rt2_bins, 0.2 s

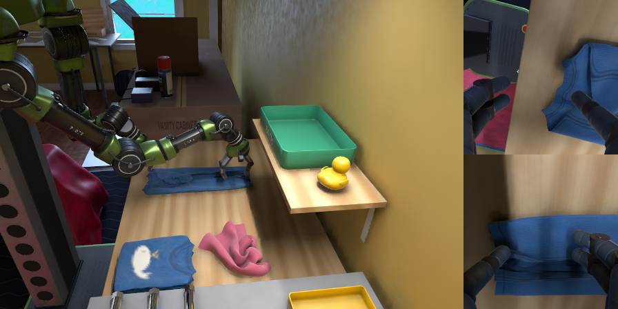R 687 -12 62, -5 0 -100, -99 -11 5, 70, tips 0 -44 145, 12 44 147, -12 43 147. L 303 52 65, -7 1 -100, 99 14 -7, 69, tips 0 44 146, 12 -42 147, -12 -43 147. Base. Camera 528 -1041 776, 12 85 -51, 99 -12 2

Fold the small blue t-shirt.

0 128 128 128 128 128 128 115 128 129 128 128 128 128 128 127 128 132 131 129 128 127 127 118 128 127 128 128 128 128 128 129 128 128 128 128
